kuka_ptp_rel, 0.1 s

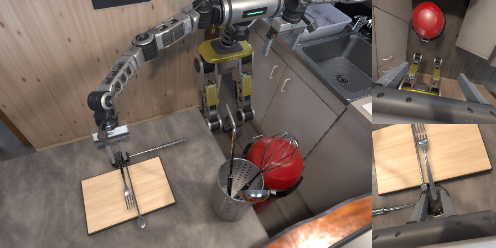R joints 76 70 -70 32 -79 68 -42, 473 -694 24, 47 0 -89, -1 -100 0, 28. L joints 118 11 -85 95 -61 97 -92, 340 -27 217, 0 0 -100, 0 -100 0, 110. Torso joints 405. Camera 938 -649 759, -56 24 -79, 36 93 3

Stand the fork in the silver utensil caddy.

; hold
